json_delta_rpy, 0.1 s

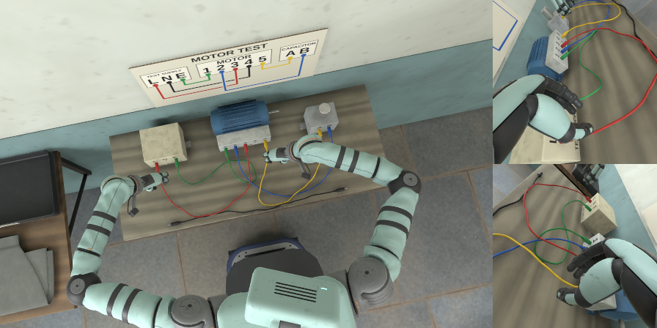R 475 -90 113, 0 0 -100, 33 94 0, 26, tips 12 20 104, 18 59 105, 3 58 105. L 475 319 114, 0 0 -100, -38 92 0, 25, tips 13 -21 105, 18 -58 105, 3 -59 105. Base. Camera 196 33 1485, 21 -1 -98, -20 -98 -3

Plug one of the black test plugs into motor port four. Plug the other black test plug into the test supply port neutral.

{"right": {"position": {"x": -6.3, "y": -11.2, "z": 0.1}, "rotation": {"roll": 0.0, "pitch": -0.1, "yaw": -4.1}}, "left": {"position": {"x": -7.0, "y": -0.9, "z": -0.1}, "rotation": {"roll": 0.1, "pitch": -0.1, "yaw": 3.6}, "grip": 0.32}}
